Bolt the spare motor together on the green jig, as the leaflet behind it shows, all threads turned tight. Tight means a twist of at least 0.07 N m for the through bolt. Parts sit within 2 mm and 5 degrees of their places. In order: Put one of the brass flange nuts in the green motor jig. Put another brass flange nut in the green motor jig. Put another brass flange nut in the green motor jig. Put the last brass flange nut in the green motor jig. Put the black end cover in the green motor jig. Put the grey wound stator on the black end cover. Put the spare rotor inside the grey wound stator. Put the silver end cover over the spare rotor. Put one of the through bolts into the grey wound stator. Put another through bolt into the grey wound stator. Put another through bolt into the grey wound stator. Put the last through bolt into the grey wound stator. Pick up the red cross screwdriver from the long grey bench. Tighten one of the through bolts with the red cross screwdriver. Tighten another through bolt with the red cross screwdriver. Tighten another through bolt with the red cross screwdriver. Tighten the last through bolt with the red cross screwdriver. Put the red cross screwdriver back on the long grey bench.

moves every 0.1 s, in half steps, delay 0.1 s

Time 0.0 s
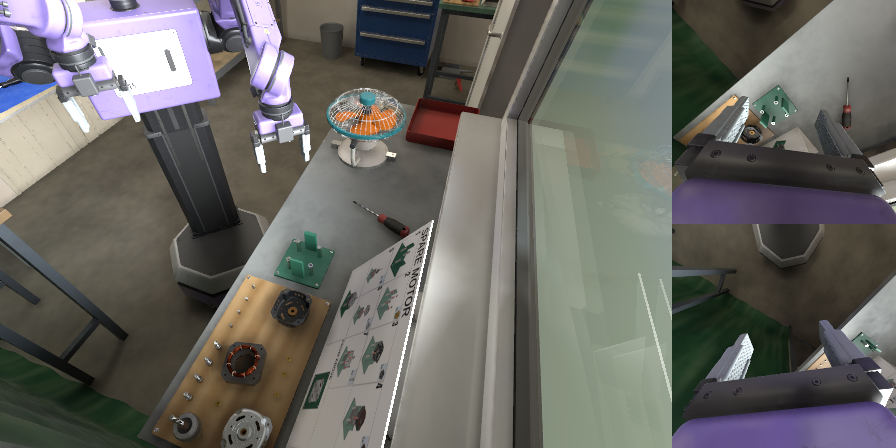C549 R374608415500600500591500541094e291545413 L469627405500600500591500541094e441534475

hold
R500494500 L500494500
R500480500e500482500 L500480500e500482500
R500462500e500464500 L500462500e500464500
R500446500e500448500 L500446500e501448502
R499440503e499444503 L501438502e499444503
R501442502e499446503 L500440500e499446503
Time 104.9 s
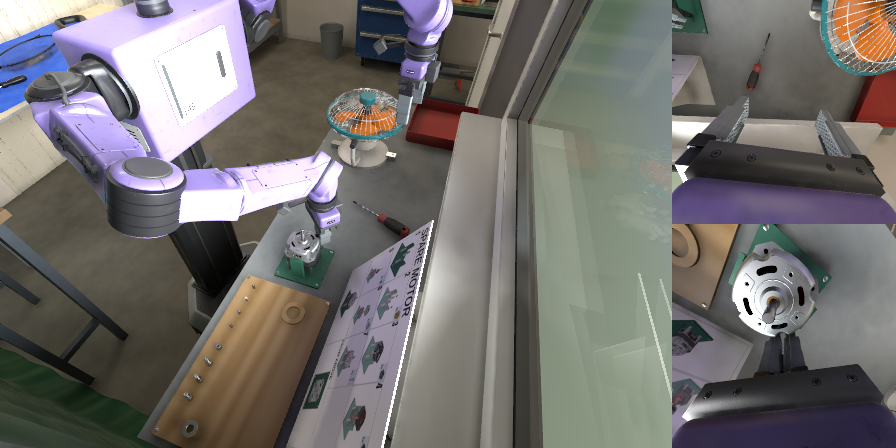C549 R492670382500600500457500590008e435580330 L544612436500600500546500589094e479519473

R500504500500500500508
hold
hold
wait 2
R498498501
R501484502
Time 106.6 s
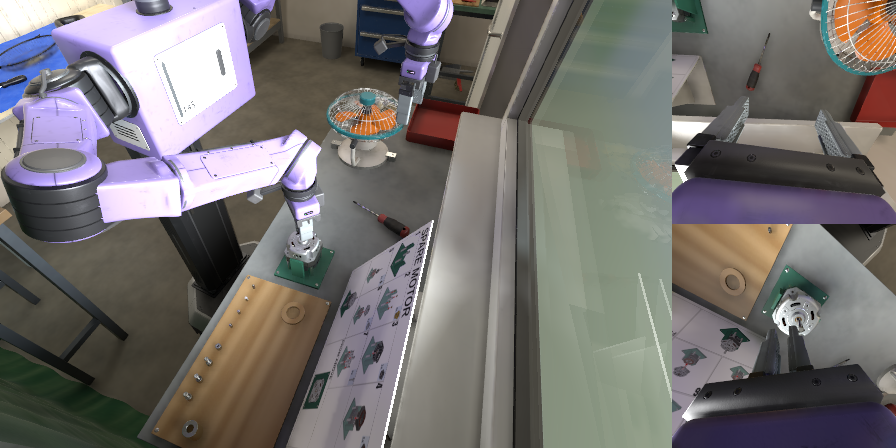C549 R482650370501600500461500592016e418569318 L544612436500600500546500589094e479518473

R411532405500510500500e378524465
R411532405498510501500e374526473
R411534405498510501500
R411532405499510503500
R411532405501510502500
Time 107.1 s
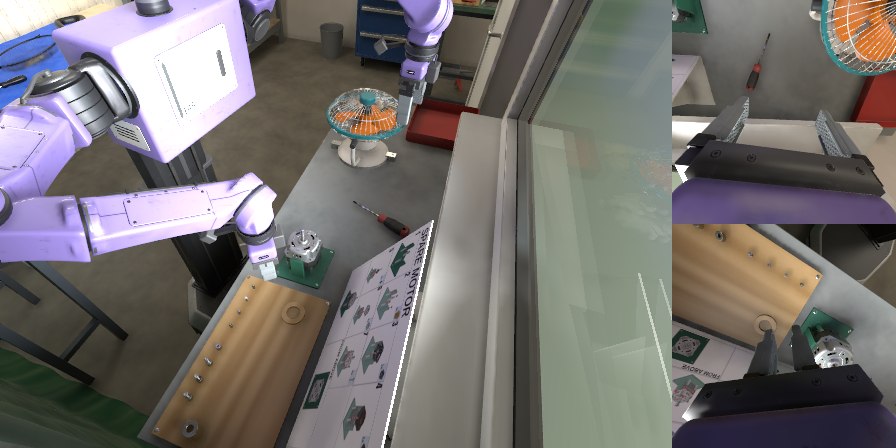C549 R461657347501600500469500595024e391574310 L544612436500600500546500589094e479519473

R411530405501510502500
R413530405498510501500
R413532405498510501500
R413532407498510501500
R417538410498510501500
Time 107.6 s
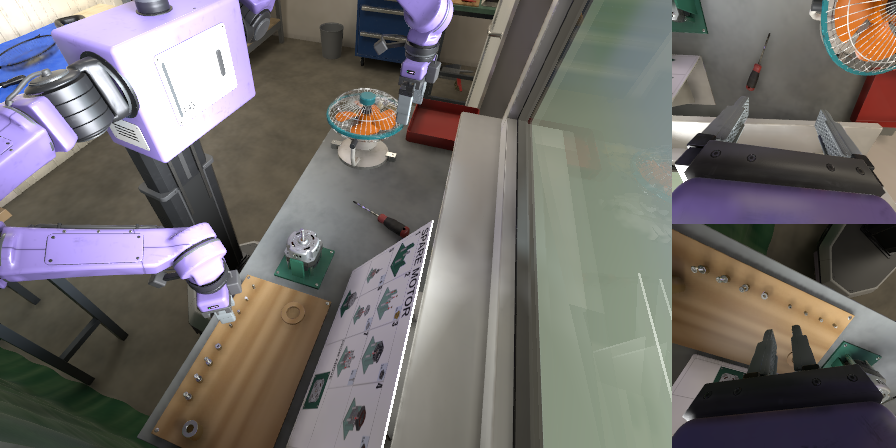C549 R442664326500600500476500597024e364579313 L544612436500600500546500589094e479519473

R424542418498508501500
R446548441498506501500
R470546466
R489532487
hold
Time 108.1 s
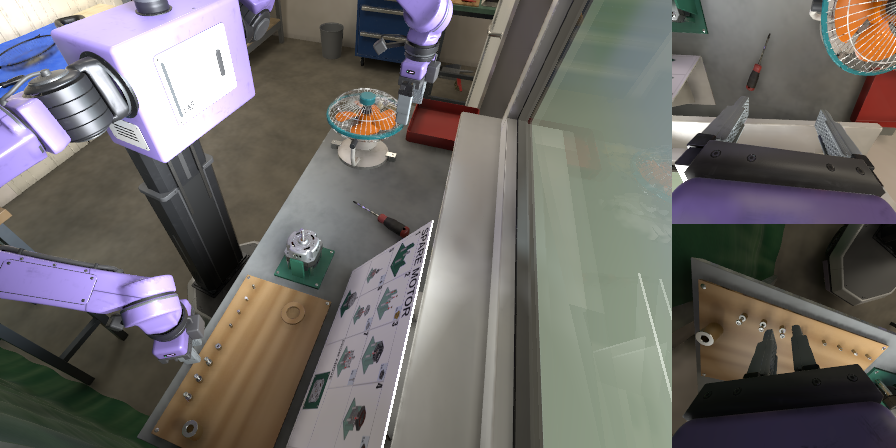C549 R428673310500600500481500598024e352583318 L544612436500600500546500589094e479519473

hold
hold
hold
hold
hold
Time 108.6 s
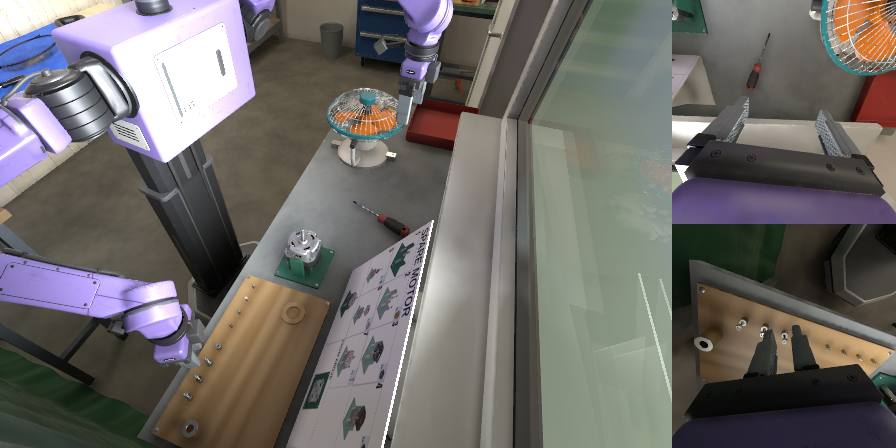C549 R428675310500600499481501598024e353583317 L544612436500600500546500589094e479519473

hold
hold
R508512499500500500494
R515524499
R515532499
R510528498
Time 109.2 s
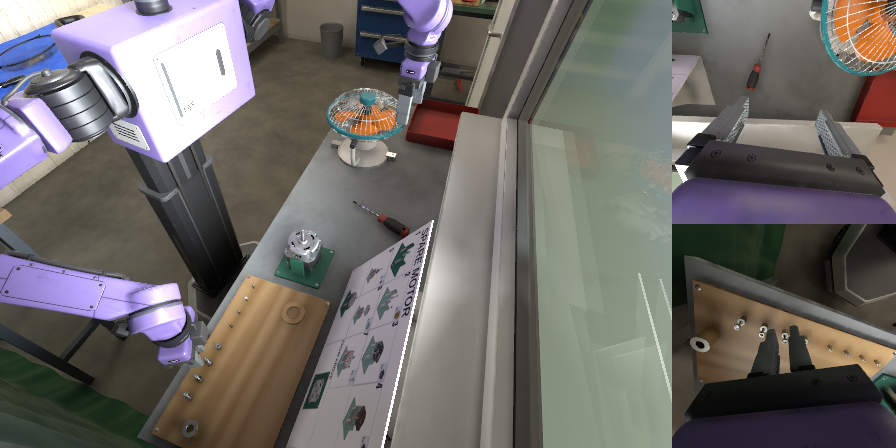C549 R429677310500600499481501598018e355582316 L544612436500600500546500589094e479519473

R504518500
hold
hold
hold
R500500500500500500482
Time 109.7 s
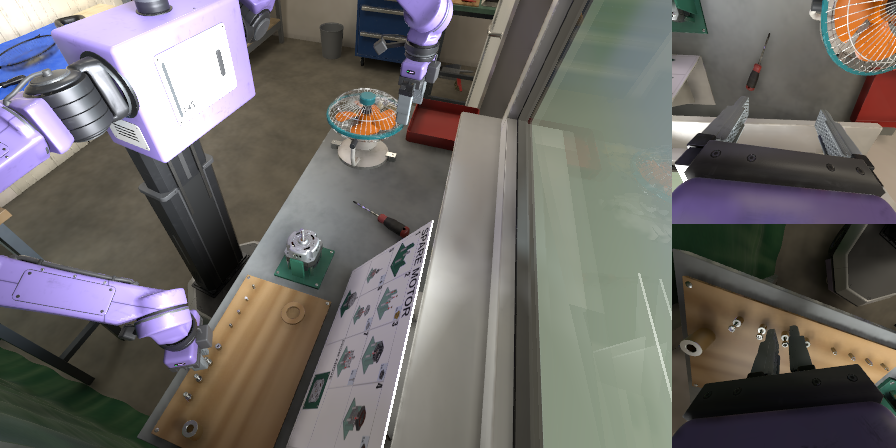C549 R430680310500600499481501598018e358582315 L544612436500600500546500589094e479519473

hold
hold
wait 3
R500482500
R501464502
R510442515
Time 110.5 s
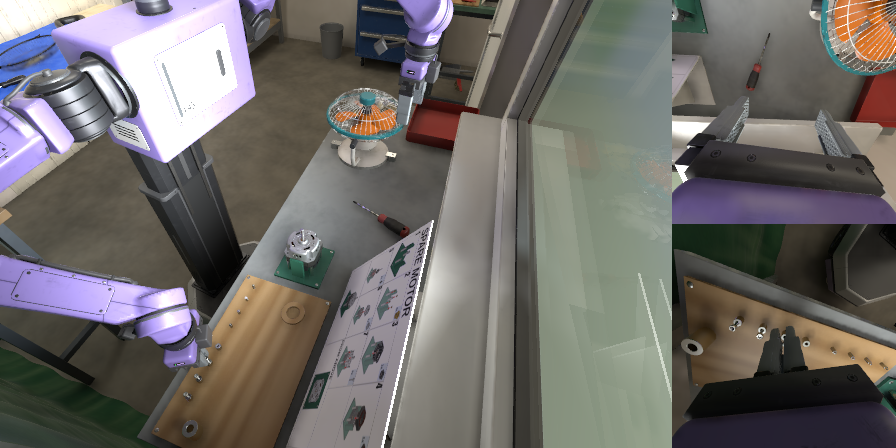C549 R430679310500600499481501598008e358582315 L544612436500600500546500589094e479519473

R522432535500496500500
R538434561501492502500
R553446583501490502500
R563456598501488502500
R567460603502488499500
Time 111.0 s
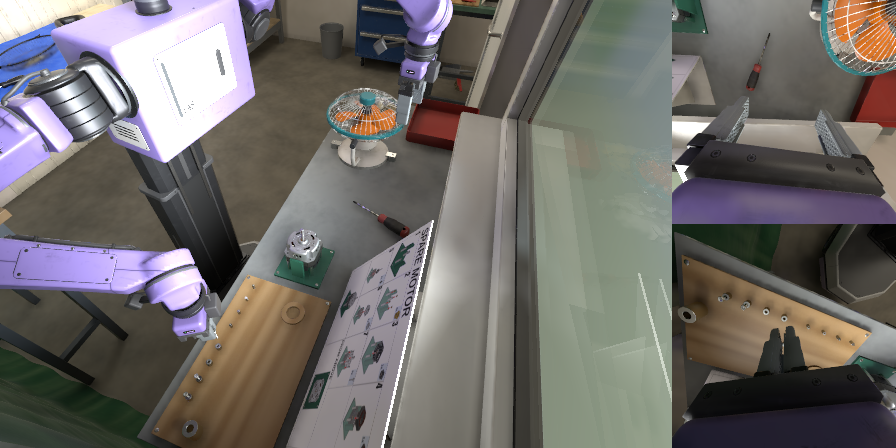C549 R437666321500600499477501597008e358581315 L544612436500600500546500589094e479519473

R567460603502486499500e583480477 Le502500499
R565460604502486499500
R565460604502486499500
R565460604502488499500
R564458602500488500500
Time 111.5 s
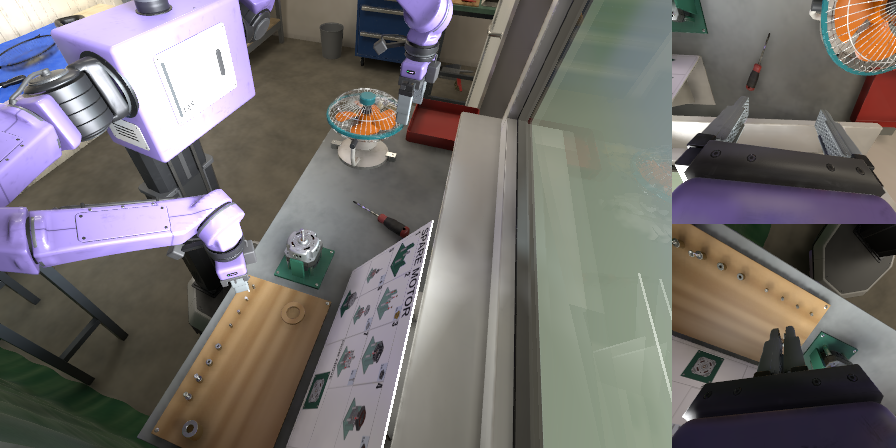C549 R451657343500600500467500595008e377576310 L544612436500600500546500589094e479519473

R567460603500488500500e615470505
R567470603500486500500e619476515
R564488600502488499500e619486526
R549524578502490499500e600504526
R532558550e569524519
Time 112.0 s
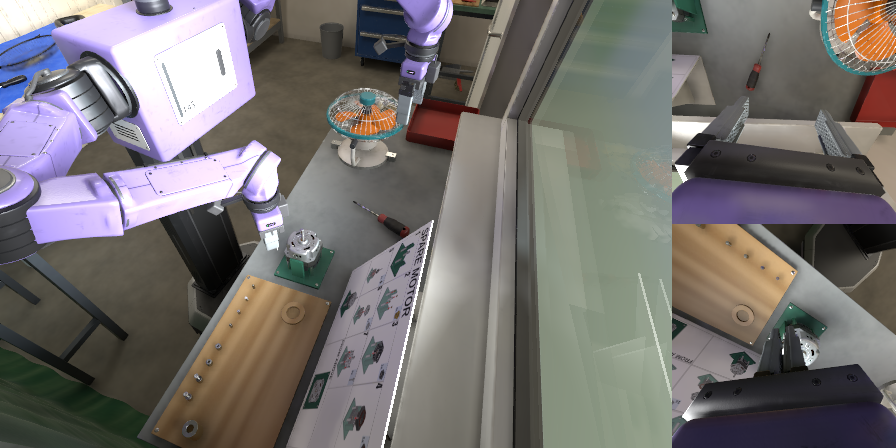C549 R465651366499600499459500591008e403570312 L544612436500600500546500589094e479519473

R516568524
R505556507
R500532500
R499514498
hold
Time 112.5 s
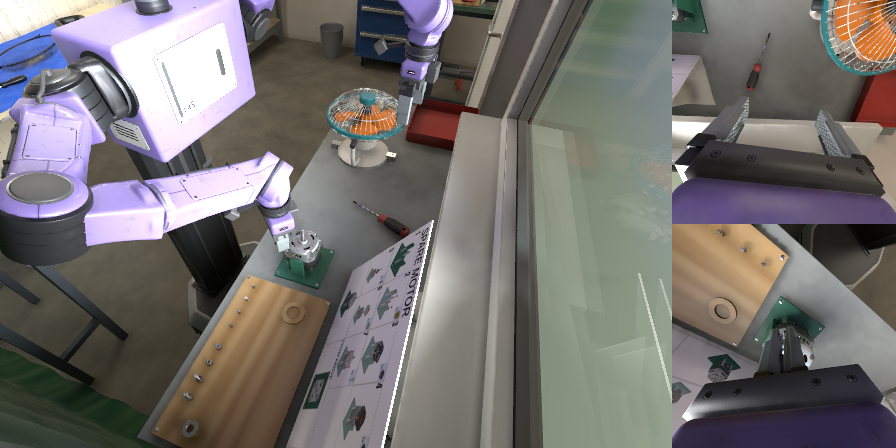C549 R468662370500600500457500590008e413574316 L544612436500600500546500589094e479518473

hold
hold
hold
hold
hold
hold
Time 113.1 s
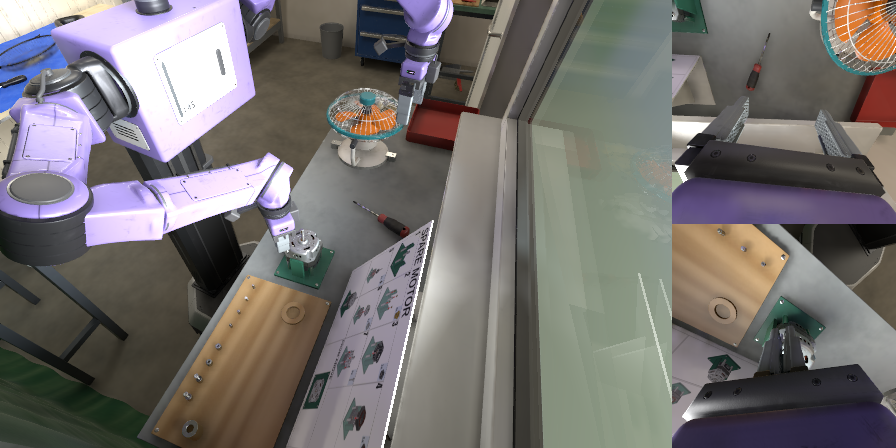C549 R468662370500600500457500590008e413575316 L544612436500600500546500589094e479518473

R500504500
R498510501
R498512501
R500510500
R500506500
hold
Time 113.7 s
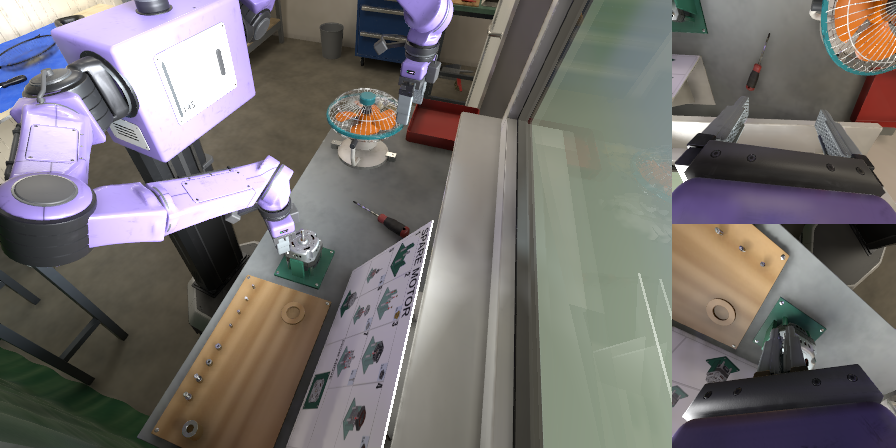C549 R468664370500600500457500590008e414575316 L544612436500600500546500589094e479518473

hold
R500500500
hold
R500502500
R500510500
R500520500
R500526500
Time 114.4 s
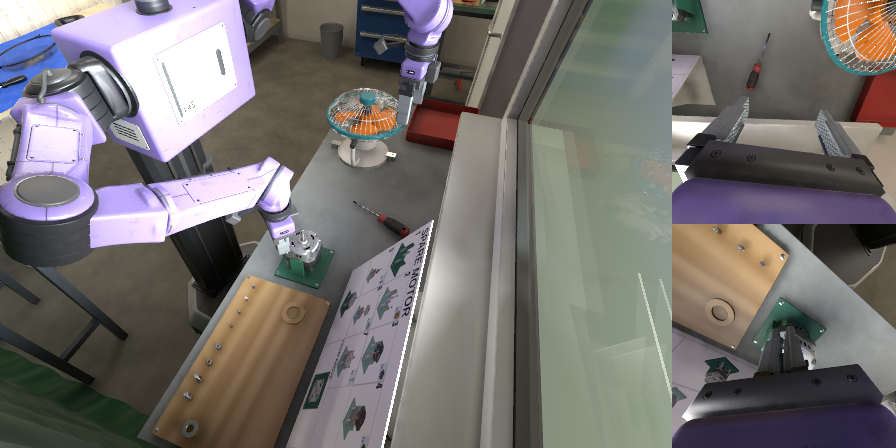C549 R468665370500600500457500590008e414576316 L544612436500600500546500589094e479518473

R500526500
R500520500
R500514500
R500508500
R500504500
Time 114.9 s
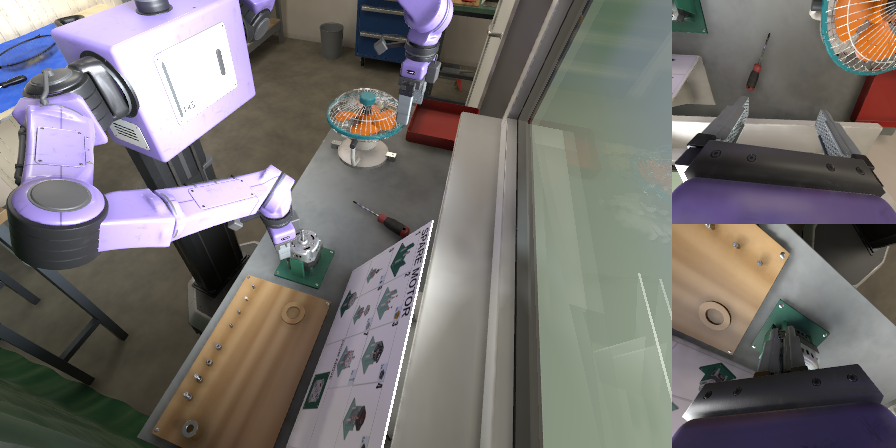C549 R468670370500600500457500590008e415578316 L544612436500600500546500589094e479518473

hold
hold
R500502500500498500510
R500502500500498500508
hold
hold
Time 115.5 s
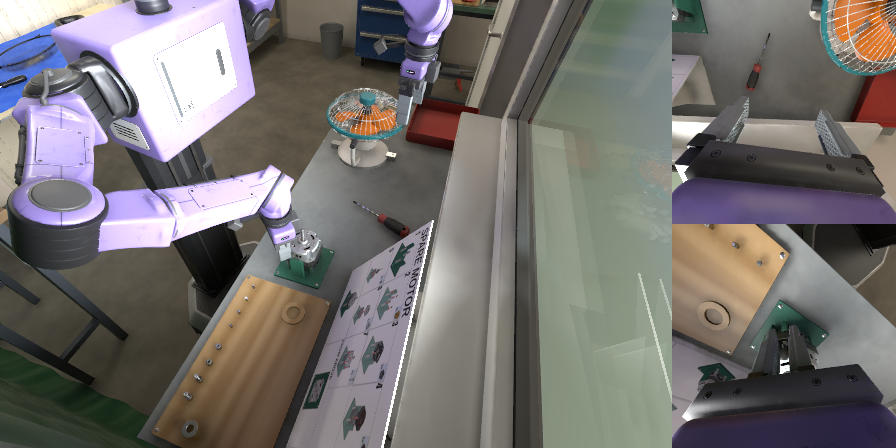C549 R468670370500600500457500590016e415578316 L544612436500600500546500589094e479518473

hold
hold
R499492498e492504497
R497474497
R493452492500504500500
R485432482500510500500
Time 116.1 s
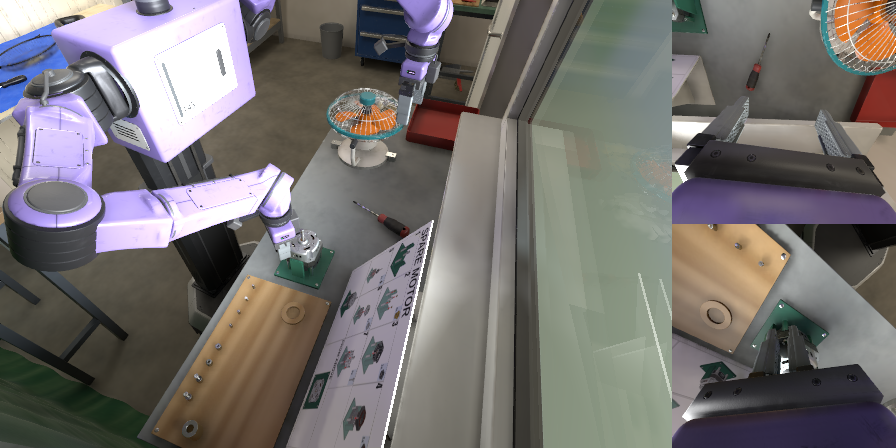C549 R468668370500600500457500590016e414578316 L544612436500600500546500589094e479519473

R475440467500520500500
R463466448500532500500e425486477
R455496432500540500500e418502480
R451510422500546500500e410512483
R451514422500546500508e410514487
